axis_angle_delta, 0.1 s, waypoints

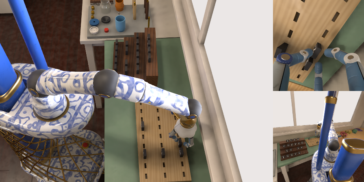R 649 68 73, 0 1 -100, 93 38 0, 30, tips 0 -23 147, 20 12 146, -20 12 147. Base. Camera 638 -535 1218, -19 55 -81, 94 33 1

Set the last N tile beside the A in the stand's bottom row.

position: 0.0 0.0 -2.4; gripper: 2.0; thumb: 0.0 0.6 0.0; index: -0.4 -0.2 0.0; middle: 0.5 -0.3 0.0
base: 0.0 0.0 0.0
